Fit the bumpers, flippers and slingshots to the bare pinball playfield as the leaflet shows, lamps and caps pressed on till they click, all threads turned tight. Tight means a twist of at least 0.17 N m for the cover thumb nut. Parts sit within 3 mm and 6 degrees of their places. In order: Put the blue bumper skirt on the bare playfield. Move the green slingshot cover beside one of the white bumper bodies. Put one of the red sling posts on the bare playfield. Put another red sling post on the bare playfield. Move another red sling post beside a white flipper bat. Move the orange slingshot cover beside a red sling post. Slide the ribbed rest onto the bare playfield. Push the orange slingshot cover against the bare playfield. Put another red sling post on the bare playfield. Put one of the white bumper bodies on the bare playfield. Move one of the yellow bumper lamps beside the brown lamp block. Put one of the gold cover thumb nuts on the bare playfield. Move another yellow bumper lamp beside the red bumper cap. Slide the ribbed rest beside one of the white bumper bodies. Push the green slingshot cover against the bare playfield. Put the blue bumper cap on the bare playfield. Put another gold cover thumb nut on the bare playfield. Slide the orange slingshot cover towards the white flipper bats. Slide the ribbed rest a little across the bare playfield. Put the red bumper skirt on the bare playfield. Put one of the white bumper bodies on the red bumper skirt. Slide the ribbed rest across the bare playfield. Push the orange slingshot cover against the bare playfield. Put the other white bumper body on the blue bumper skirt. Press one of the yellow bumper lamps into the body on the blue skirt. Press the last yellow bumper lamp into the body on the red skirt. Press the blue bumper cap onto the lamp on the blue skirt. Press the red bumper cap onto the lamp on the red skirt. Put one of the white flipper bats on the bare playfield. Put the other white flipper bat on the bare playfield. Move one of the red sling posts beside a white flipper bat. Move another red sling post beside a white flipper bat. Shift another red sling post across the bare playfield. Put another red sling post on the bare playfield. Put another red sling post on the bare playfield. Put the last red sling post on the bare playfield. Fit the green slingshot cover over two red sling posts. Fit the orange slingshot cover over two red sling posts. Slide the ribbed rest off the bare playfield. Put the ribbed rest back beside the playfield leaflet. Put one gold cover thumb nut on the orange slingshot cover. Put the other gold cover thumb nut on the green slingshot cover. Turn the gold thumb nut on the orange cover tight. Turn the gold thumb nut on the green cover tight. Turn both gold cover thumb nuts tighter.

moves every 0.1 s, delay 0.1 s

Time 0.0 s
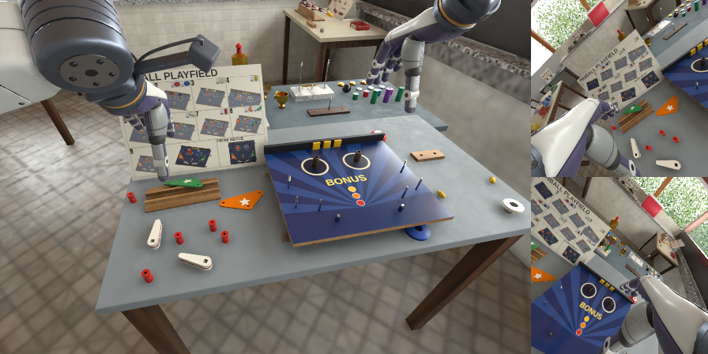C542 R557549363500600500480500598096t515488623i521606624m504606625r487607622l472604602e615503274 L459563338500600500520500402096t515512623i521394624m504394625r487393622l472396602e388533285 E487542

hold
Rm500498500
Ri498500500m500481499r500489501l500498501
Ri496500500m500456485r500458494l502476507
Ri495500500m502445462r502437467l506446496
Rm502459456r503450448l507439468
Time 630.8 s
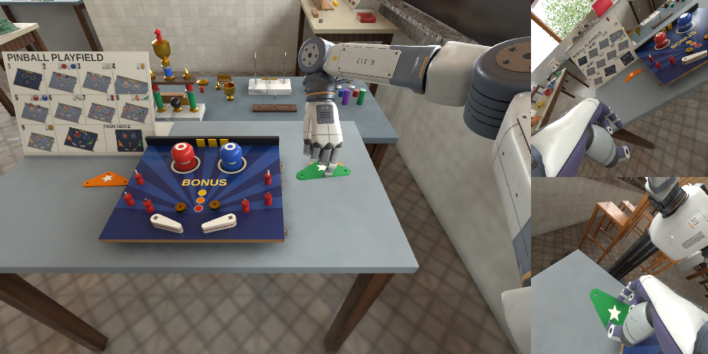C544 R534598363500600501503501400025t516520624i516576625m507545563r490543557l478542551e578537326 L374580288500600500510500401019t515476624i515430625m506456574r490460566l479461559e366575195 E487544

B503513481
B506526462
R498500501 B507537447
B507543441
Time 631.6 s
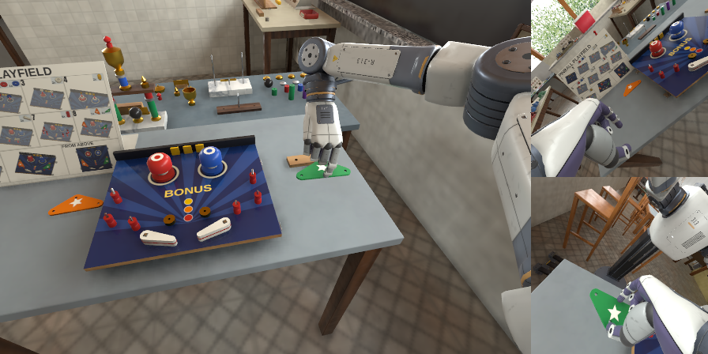C544 R535598363500600501503501400025t516520624i516576625m507545563r490543557l478542551e579537326 L374581288500600500510500401019t515476624i515430625m506456574r490460566l479461559e366575195 E487544

hold
hold
hold
hold
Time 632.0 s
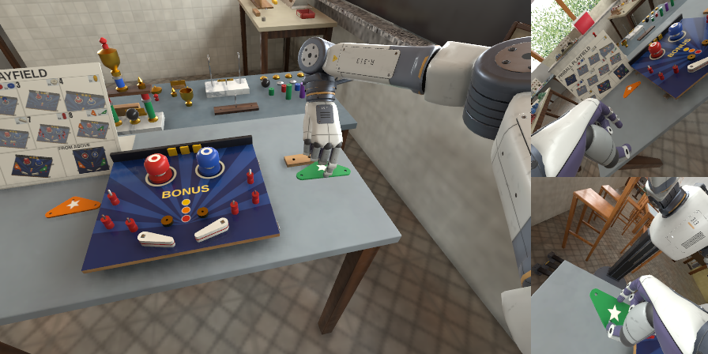C544 R534599363500600500503500400025t516520624i516576625m507545563r490543557l478542551e578537326 L374580288500600500510500401019t515476624i515430625m506456574r490460566l479461559e366575195 E487544

hold
hold
hold
B500506500
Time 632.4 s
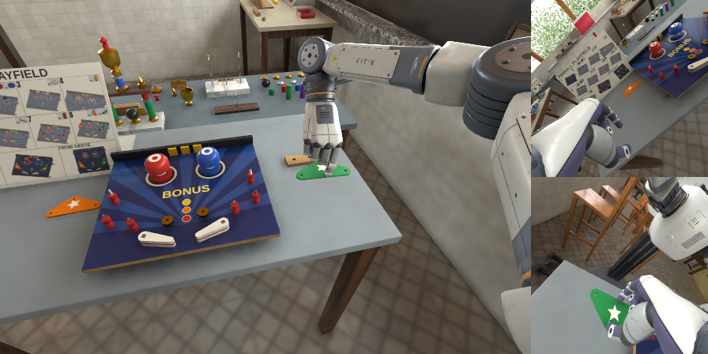C544 R534598363500600500503500400025t516520624i516576625m507545563r490543557l478542551e578537326 L374580288500600500510500401019t515476624i515430625m506456574r490460566l479461559e366575195 E487544

B500520499
B500535499
B500544498
B500543499
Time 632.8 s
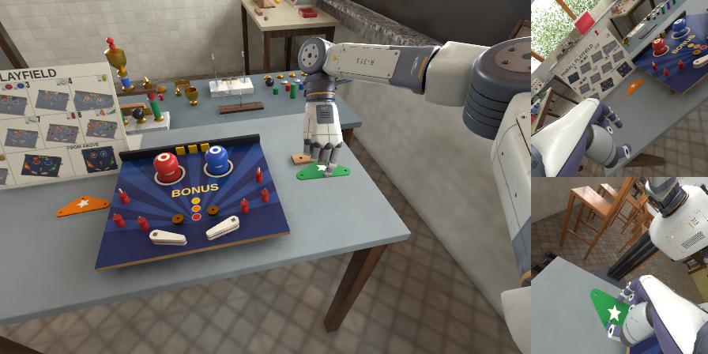C544 R534598363500600500503500400025t516520624i516576625m507545563r490543557l478542551e581537327 L374580288500600500510500401019t515476624i515430625m506456574r490460566l479461559e369575195 E487544

B500532499
hold
hold
hold
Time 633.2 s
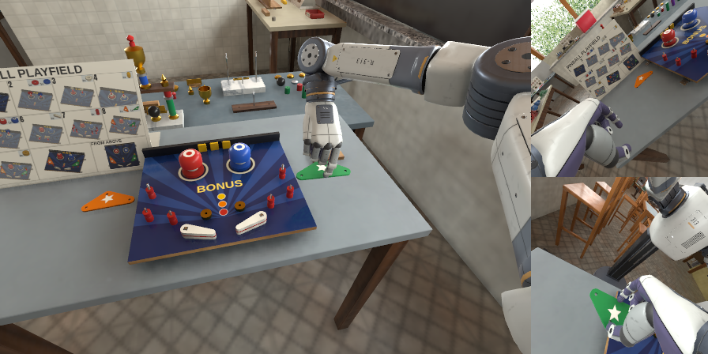C544 R534599363500600501503501400025t516520624i516576625m507545563r490543557l478542551e578537326 L374580288500600500510500401019t515476624i515430625m506456574r490460566l479461559e365575195 E487544

hold
hold
hold
hold
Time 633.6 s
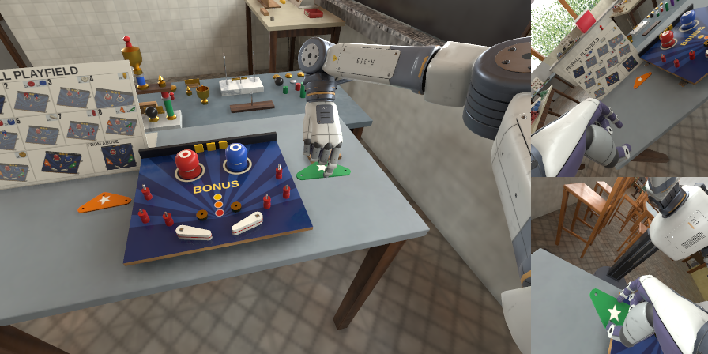C544 R534598363500600501503501400025t516520624i516576625m507545563r490543557l478542551e579537326 L374580288500600500510500401019t515476624i515430625m506456574r490460566l479461559e366575195 E487544

hold
R499500500500505500500
R495500499500511500500
R491500499500521500500
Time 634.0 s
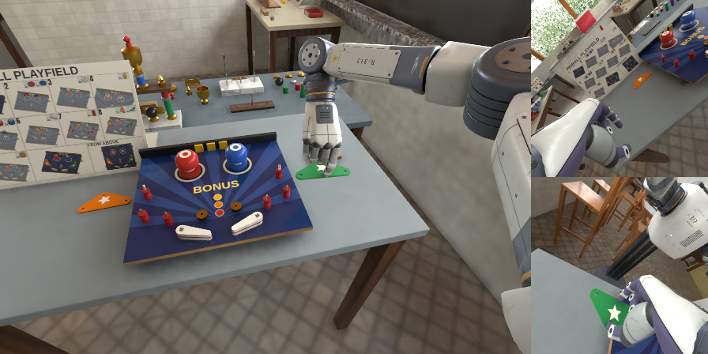C544 R533599363500600500494500400025t516520624i516576625m507545563r490543557l478542551e579537326 L374580288500600500510500401019t515476624i515430625m506456574r490460566l479461559e366575195 E487544

R488500498500529500500
R486500498500535501500
R485499498500537501500
R485499498500538501500
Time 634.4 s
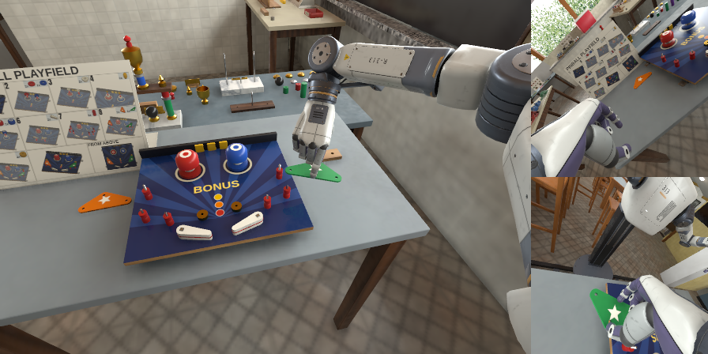C544 R528599362500600500449501414025t516520624i516576625m507545563r490543557l478542551e584538324 L374580288500600500510500401019t515476624i515430625m506456574r490460566l479461559e366575195 E487544

R485499498500538501500e523494489
R486500498500538501500
R485499498500538501500
R485500498500538500500
